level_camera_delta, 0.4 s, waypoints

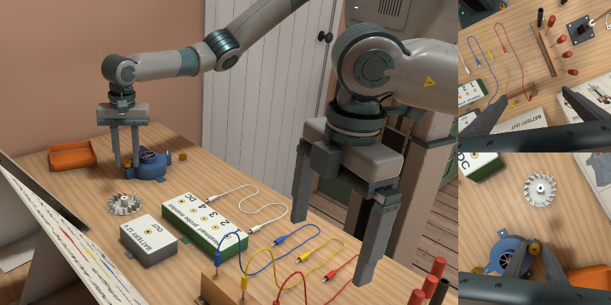R -254 542 962, 1 100 -1, -99 1 -11, 36. L 158 360 435, 0 100 0, 45 0 -89, 128. Base. Camera 1396, 2 46 89, 100 -5 0

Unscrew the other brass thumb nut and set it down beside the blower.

R501500500501541501465 L500500500 B500500500
